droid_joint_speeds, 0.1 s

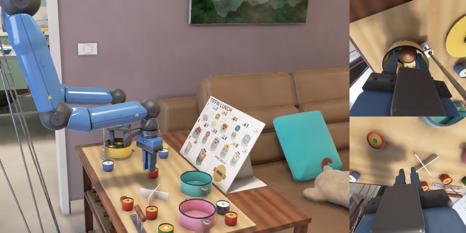R joints 1 6 89 0 -95 -20, 478 -221 907, 0 0 -100, 32 -95 0, 18. L joints -12 6 80 -7 -85 76, 473 162 858, 5 11 -99, 90 -44 0, 47. Torso joints 830. Base. Camera 3 -1484 1539, 39 87 -31, 91 -40 3

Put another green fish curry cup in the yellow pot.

[0.00, 0.00, 0.00, 0.00, 0.00, 0.00, 0.81, 0.00, 0.00, -0.01, 0.00, 0.01, 0.00, 0.34, 0.000, 0.000, 0.000, 0.00]
